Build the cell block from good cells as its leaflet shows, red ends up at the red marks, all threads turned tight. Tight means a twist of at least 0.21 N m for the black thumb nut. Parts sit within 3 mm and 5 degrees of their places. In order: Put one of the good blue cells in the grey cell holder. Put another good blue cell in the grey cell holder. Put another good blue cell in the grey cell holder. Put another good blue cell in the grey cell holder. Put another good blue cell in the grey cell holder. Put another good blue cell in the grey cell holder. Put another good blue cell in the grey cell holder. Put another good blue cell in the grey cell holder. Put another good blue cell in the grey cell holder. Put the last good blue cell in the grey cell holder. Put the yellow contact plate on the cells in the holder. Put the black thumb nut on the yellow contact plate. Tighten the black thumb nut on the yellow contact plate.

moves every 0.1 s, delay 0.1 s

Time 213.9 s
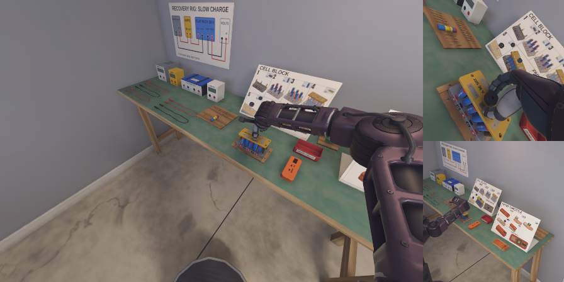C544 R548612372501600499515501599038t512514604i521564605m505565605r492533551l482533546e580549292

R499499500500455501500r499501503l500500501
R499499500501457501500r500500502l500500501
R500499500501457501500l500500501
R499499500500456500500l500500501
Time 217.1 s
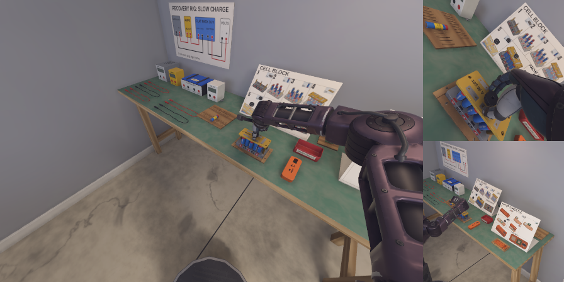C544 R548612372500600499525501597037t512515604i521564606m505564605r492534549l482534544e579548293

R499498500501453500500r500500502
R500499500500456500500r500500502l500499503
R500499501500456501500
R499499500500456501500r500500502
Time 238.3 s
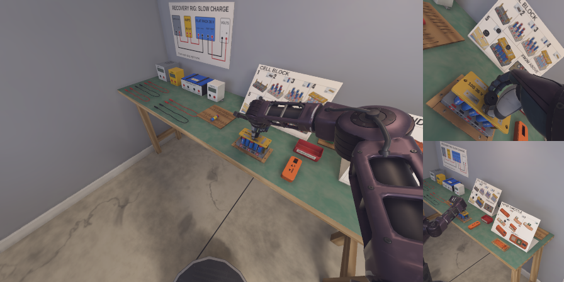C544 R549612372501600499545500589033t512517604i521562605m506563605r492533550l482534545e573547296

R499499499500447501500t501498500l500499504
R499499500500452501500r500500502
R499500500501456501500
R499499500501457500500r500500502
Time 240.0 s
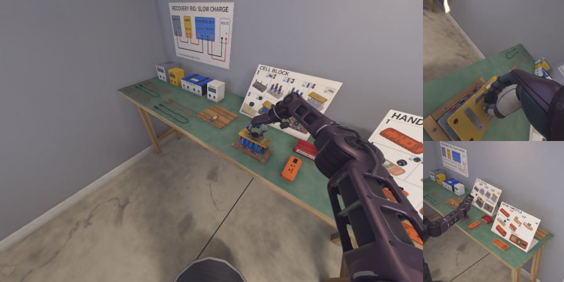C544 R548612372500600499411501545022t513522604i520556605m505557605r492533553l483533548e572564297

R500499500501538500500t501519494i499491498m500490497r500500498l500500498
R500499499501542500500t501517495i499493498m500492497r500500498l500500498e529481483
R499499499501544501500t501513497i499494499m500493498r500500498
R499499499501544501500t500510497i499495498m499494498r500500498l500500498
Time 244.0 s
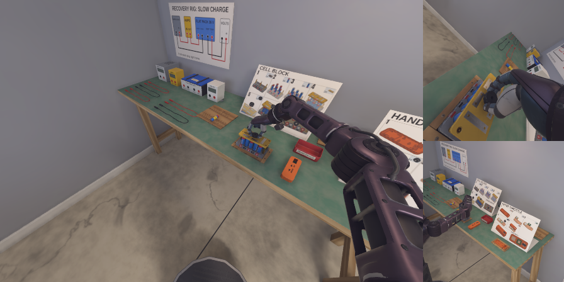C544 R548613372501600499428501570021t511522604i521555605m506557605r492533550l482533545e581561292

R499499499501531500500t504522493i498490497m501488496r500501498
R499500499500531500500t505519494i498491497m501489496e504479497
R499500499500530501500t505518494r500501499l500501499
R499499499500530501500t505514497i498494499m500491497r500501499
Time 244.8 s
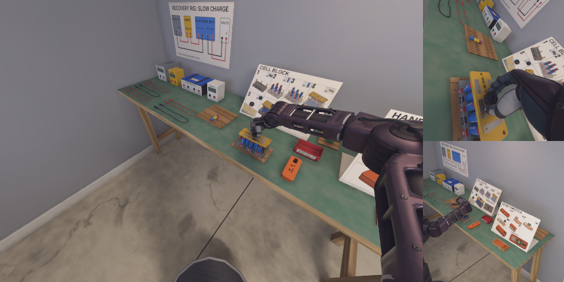C544 R548612372500600500496500600022t510522604i521555605m505557605r492535547l482535543e581549292

Rt509529488i497486495
hold
R500499499500504500500t509530488m500484493
R500499499500515500500
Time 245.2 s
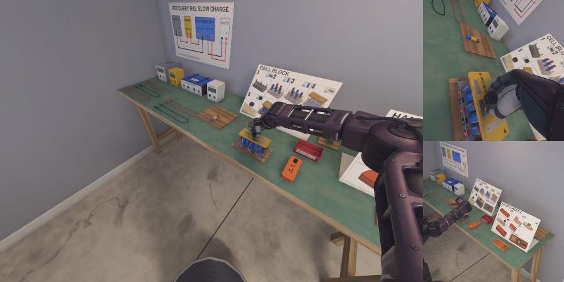C544 R548612372500600500498500600021t510522604i520555605m505557605r492536547l482535543e581549292

R499499499500525500500
R499500499500529500500t509527489
R499500499500530500500t509526490i497487496m499485494e481496511
R499500499500530500500
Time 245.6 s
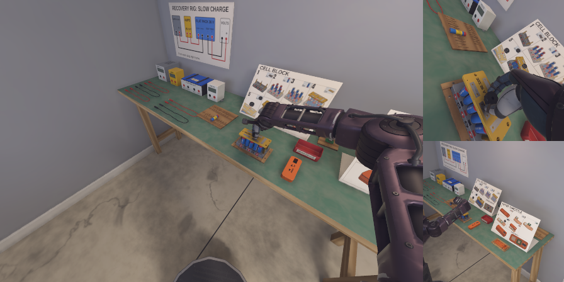C544 R549612372500600500530500595021t509522604i520555605m506557605r492536547l482535543e576548295

R499500499500526499500t510525491i498488496m499486494
R499500498500515499500t511525491
R500499498500506500500t513524491i498489496
Rt513523492m499486495
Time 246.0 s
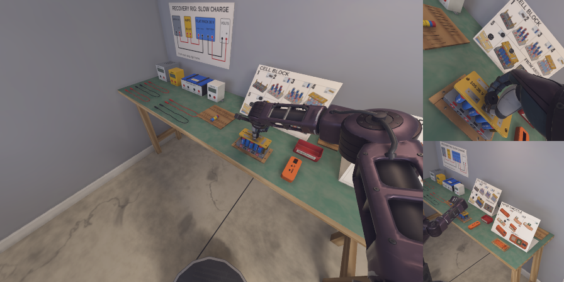C544 R549613372501600500555499583021t508523604i521554605m506557605r492536547l482535543e572548297

Rt514523492
Rt512520494i497491497m499488496
R499500499t505508498i498496499m500495498
Rt500499500i500501500m500501500
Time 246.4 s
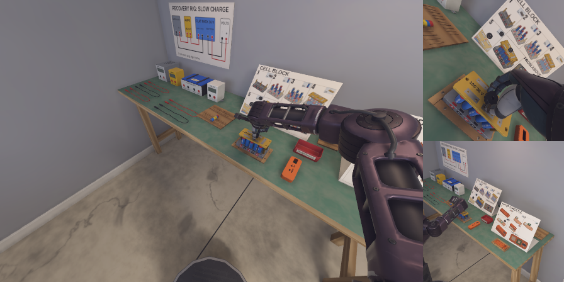C544 R549613372500600500556500583021t508522604i521555605m505558605r492536547l482535543e571548297

Rt500497500i500503500m500503500
Rt500496500i500504500m500504500
R499499499t502491500i500509500m500509500r500500502l500500501
Rt503492500i499510500m500506500r500499503l501498505
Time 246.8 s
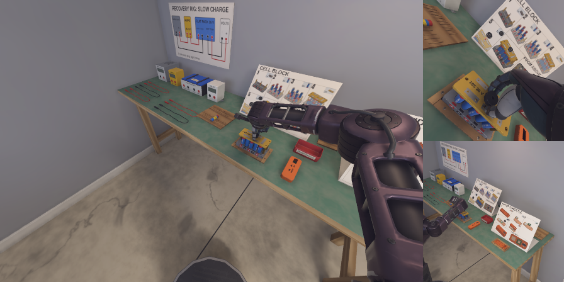C544 R549613372500600500556500583032t508517604i522560605m505563605r492536548l482535543e571548297

Rt504495501i499506500r500498504l500499503
Rt503497500i499503500m500501499r500499505
R498494499t502498500i499502500m500502500r500500503l500500501
R499488499r500501503
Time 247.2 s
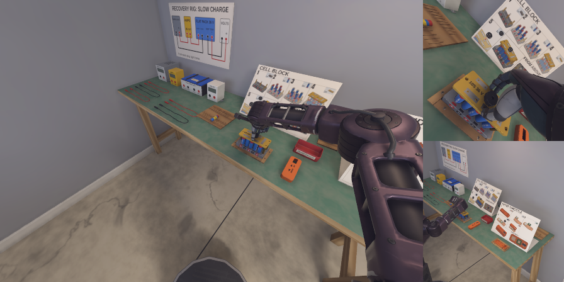C544 R548612372500600500556500583043t512511604i520567605m505567605r492534553l482534547e571548297

R499475499r500500502
R499464499t500497500i500503500m500503500l500500501
R499456500t500492500i500507500m500508500l500500501e499476495
R499456500m500507500l500500501
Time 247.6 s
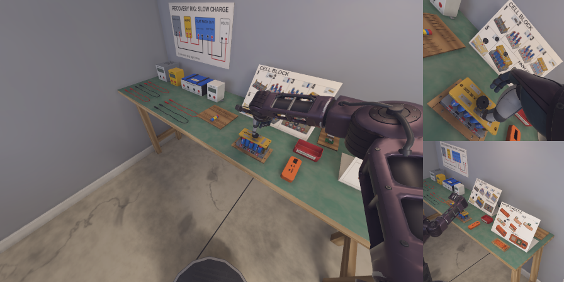C544 R548599372500600500556500583051t512508604i520571605m505571605r492534555l482533548e572541296

R499463499r500500501l500500501
R499473499l501500502
R499484499i500501500
R499490500
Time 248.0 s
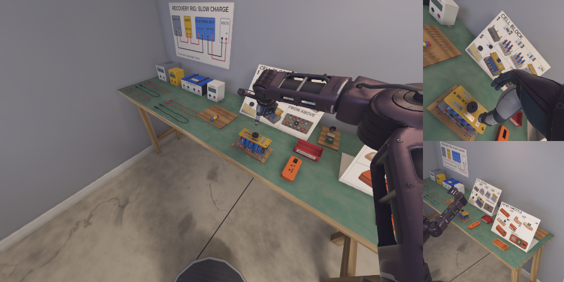C544 R549588372500600500556500583060t512503604i520575605m505576605r492534556l482533550e571535294

R498494499
R498496499
hold
hold
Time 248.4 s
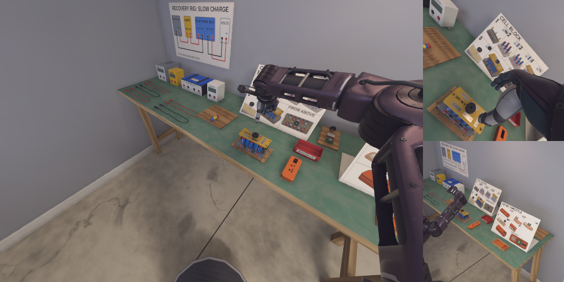C544 R548586372500600500556500583060t512503604i520576605m505576605r492534556l482533550e571535294

hold
hold
hold
R499500499
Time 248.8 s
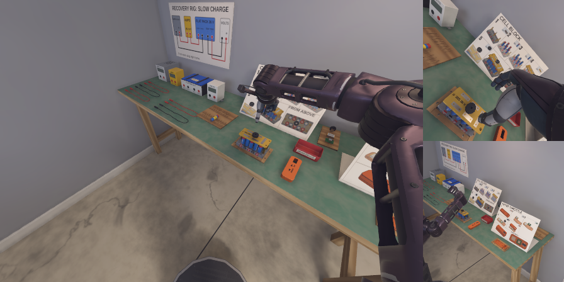C544 R548586372500600500556500583060t512503604i520576605m505576605r492534556l482533550e571535294

hold
hold
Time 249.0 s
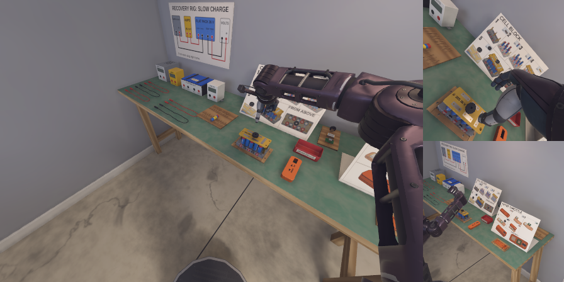C544 R548586372500600500556500583060t512503604i520576605m505576605r492534556l482533550e571535294

hold
hold
hold
hold
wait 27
done
